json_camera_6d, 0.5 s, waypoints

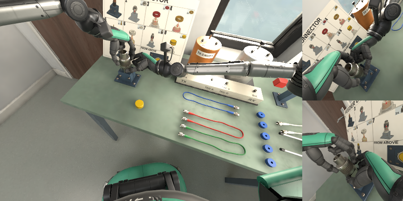R -102 -148 496, -94 29 18, -17 -84 52, 21, tips 16 23 124, 17 74 125, 6 45 62, -10 43 56, -22 42 50. L -110 -170 465, -4 54 84, -71 58 -41, 50, tips 15 -14 125, 24 -79 125, 6 -79 126, -10 -40 64, -21 -39 59. Base. Camera 420, 4 -54 -84
{"right": {"position": [-0.102, -0.148, 0.496], "rotation": [-0.302, -0.455, -0.838, -0.165, -0.841, 0.516], "gripper": 0.021, "thumb": [0.016, 0.023, 0.124], "index": [0.017, 0.074, 0.125], "middle": [0.006, 0.045, 0.062], "ring": [-0.010, 0.043, 0.056], "little": [-0.022, 0.042, 0.050]}, "left": {"position": [-0.110, -0.170, 0.465], "rotation": [0.707, 0.612, -0.355, -0.706, 0.578, -0.409], "gripper": 0.050, "thumb": [0.015, -0.014, 0.125], "index": [0.024, -0.079, 0.125], "middle": [0.006, -0.079, 0.126], "ring": [-0.010, -0.040, 0.064], "little": [-0.021, -0.039, 0.059]}, "base": [0.000, 0.000, 0.000]}

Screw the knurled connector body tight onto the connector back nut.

{"right": {"position": [-0.102, -0.149, 0.496], "rotation": [-0.301, -0.455, -0.838, -0.164, -0.841, 0.516], "gripper": 0.006, "thumb": [0.021, 0.059, 0.110], "index": [0.020, 0.041, 0.114], "middle": [0.006, 0.044, 0.063], "ring": [-0.010, 0.043, 0.056], "little": [-0.021, 0.041, 0.051]}, "left": {"position": [-0.110, -0.170, 0.466], "rotation": [0.988, -0.106, 0.115, 0.151, 0.836, -0.528], "gripper": 0.050, "thumb": [0.016, -0.014, 0.124], "index": [0.024, -0.079, 0.125], "middle": [0.006, -0.080, 0.126], "ring": [-0.010, -0.040, 0.065], "little": [-0.021, -0.039, 0.059]}, "base": [0.000, 0.000, 0.000]}
